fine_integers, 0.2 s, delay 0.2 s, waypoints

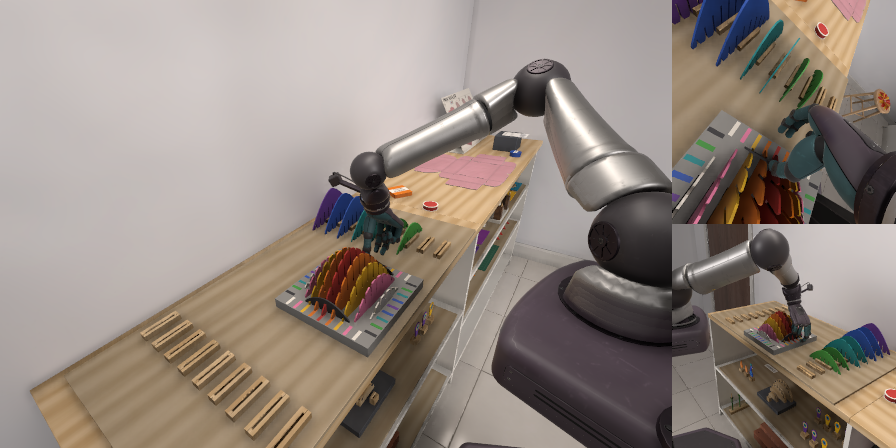R 520 19 66, -6 27 -96, 25 -93 -27, 46, tips 15 15 125, 24 76 125, 6 77 125, -10 41 66, -22 39 60. Base. Camera 14 503 524, 71 -52 -48, -61 -79 -5
51972,1861,6588,-28393,-3800,412,4609,1481,1510,12452,2422,7587,12510,616,7651,12506,-998,4054,6617,-2151,3860,5986,0,0,0

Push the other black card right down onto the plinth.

51691,1825,5388,-28564,-3817,459,3116,1599,2191,12452,2419,7593,12507,610,7684,12498,-1003,4071,6594,-2126,3859,5995,-59,29,-7
